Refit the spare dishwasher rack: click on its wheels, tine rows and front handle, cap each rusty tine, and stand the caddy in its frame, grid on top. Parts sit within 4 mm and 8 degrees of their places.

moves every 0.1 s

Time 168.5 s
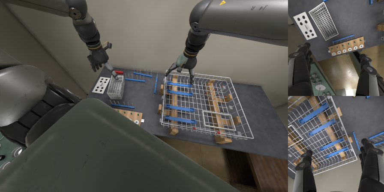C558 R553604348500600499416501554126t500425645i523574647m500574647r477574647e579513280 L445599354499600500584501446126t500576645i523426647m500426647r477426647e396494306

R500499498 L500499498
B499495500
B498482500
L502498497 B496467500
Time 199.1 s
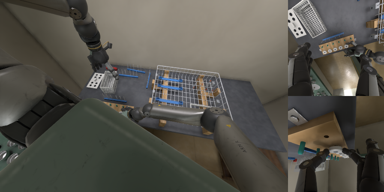C558 R458673319440575529457501409032t500473645i523583643m500524646r477587641e569591280 L445600355499600500584501446126t500576645i523426647m500426647r477426647e397494306

R501483498t500503499i500501499m500496499r500498501
R505477496i500504498
R511470494499501500500i500505497r500502498
R523462493497504502500i500505497r500503498
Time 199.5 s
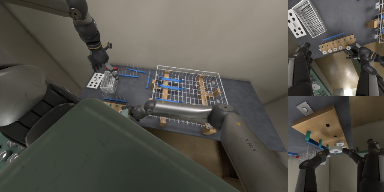C558 R461662318440575529456500410034t500473645i523586641m500524646r477586641e574587281 L445600354499600500584501446126t500576645i523426647m500426647r477426647e397494306

R532455493495507504500i500504497r500504498e538477498
R537449496491512506500
R538448499488517508500t500505499m500494499
R542450502486519509500i500499500m500493499
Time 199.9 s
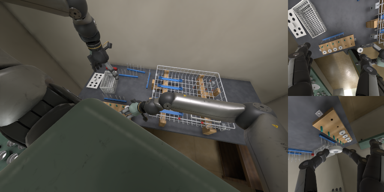C558 R477640317439573531439483422034t500473645i523590639m500524646r477590639e591577278 L445599354499600500584501446126t500576645i523426647m500426647r477426647e396494306

R545454503486519510500t500506499i500497502m500492498
R552463503486519510500i500495503m500491498r500499501e545484473
R558474503486519510500t500507498i500494503m500490497r500497501e546487466
R561489504486519510500i500494503
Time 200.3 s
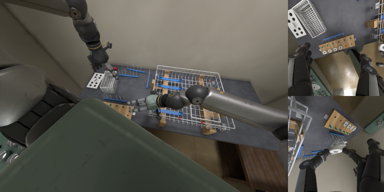C558 R501626319438571534425458449033t500473645i523584642m500524647r477588640e611571266 L445599355499600500584501446126t500576645i523426647m500426647r477426647e396494306

R564502505486519511500i500494503r500498501
R562515504486518511500i500495502r500495503
R560523504486518510500t500504499i500498501m500493498r500494503
R554527503486517509500t500503500i500504498m500495499r500498501
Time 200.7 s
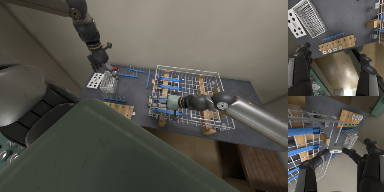C558 R527634321437569536423439482033t500473645i523579644m500524646r477583643e625575245 L445599355499600500584501446126t500576645i523426647m500426647r477426647e396494307

R546527502488515509500i500508496r500503498e512508470
R535522502491512507500i500508496r500506496
R523515501494508504500t500504499i500507497r500506497
R512508500497504502500
